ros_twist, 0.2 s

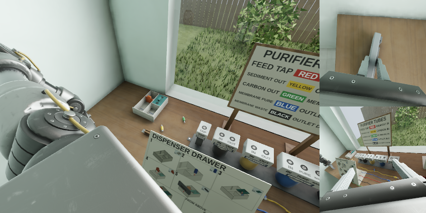R 412 -459 462, 58 74 -35, 76 -64 -10, 110. L 131 686 61, -3 45 -89, 100 8 0, 22. Base. Head 46 45. Camera 107 58 739, 49 50 -71, 72 -70 0

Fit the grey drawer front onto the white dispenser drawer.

right_twist: {linear: {x: 0.000, y: 0.000, z: 0.000}, angular: {x: 0.00, y: 0.00, z: 0.00}}
right_gripper: {position: 0.110}
left_twist: {linear: {x: 0.010, y: -0.003, z: 0.035}, angular: {x: 0.00, y: 0.00, z: 0.00}}
left_gripper: {position: 0.000}
cmd_vel: {linear: {x: 0.000, y: 0.000}, angular: {z: 0.00}}
head: {pan: 0.00, tilt: 0.00}
